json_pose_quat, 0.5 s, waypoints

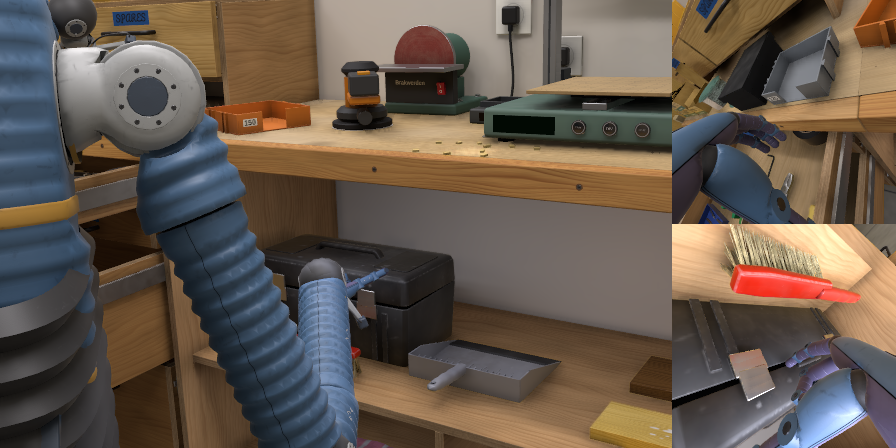R 626 -638 178, 62 -78 -7, 64 55 -54, 86, tips 15 -27 139, 15 113 142, 6 34 80, -9 31 71. L 716 -144 540, 0 0 -100, -100 0 0, 116, tips 15 27 139, 23 -111 142, 6 -111 142, -10 -112 137. Camera -981 -258 748, 95 -20 -26, -22 -98 -5
{"right": {"position": [0.626, -0.638, 0.178], "rotation": [0.505, 0.124, 0.722, -0.457], "gripper": 0.086, "thumb": [0.015, -0.027, 0.139], "index": [0.015, 0.113, 0.142], "middle": [0.006, 0.034, 0.080], "ring": [-0.009, 0.031, 0.071]}, "left": {"position": [0.716, -0.144, 0.540], "rotation": [0.000, 0.707, -0.707, -0.002], "gripper": 0.116, "thumb": [0.015, 0.027, 0.139], "index": [0.023, -0.111, 0.142], "middle": [0.006, -0.111, 0.142], "ring": [-0.010, -0.112, 0.137]}}

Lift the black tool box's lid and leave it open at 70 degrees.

{"right": {"position": [0.621, -0.641, 0.167], "rotation": [0.543, 0.200, 0.700, -0.419], "gripper": 0.083, "index": [0.014, 0.108, 0.143]}, "left": {"rotation": [0.000, 0.707, -0.707, -0.001]}}
